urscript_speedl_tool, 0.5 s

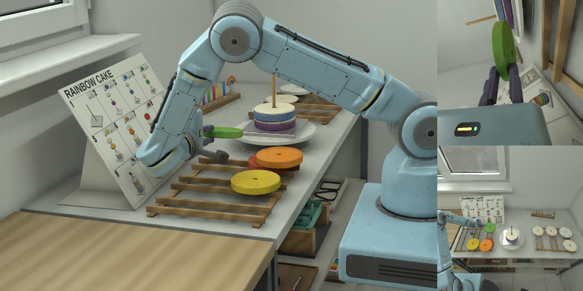R -49 475 1493, 53 11 84, -4 99 -11, 18. Base. Camera 570, -2 31 95, 100 5 0

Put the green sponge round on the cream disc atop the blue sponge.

speedl(in_tool([0.023, -0.184, 0.122, 0.19, -0.01, 0.04]), a=5)
rq_move(192)
set_base([0.000, 0.000, 0.000])
